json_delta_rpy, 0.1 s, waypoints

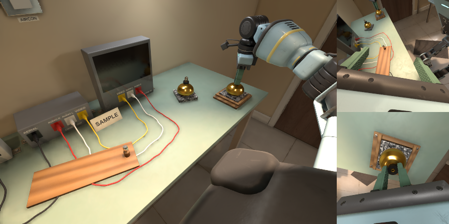R 418 -713 892, -1 -1 -100, 45 -89 1, 23. L 453 90 1083, -17 -85 -51, -81 41 -42, 110. Base. Camera 202 -61 1227, 54 -55 -64, -72 -70 0

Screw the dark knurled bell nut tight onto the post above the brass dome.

{"right": {"position": {"x": -0.4, "y": 0.4, "z": -0.5}, "rotation": {"roll": 0.3, "pitch": 0.4, "yaw": -4.0}, "grip": 0.00}, "left": {"position": {"x": -0.3, "y": 0.1, "z": 0.1}}, "base": {"forward": 0.3, "left": -0.5, "turn_left": 0.0}}
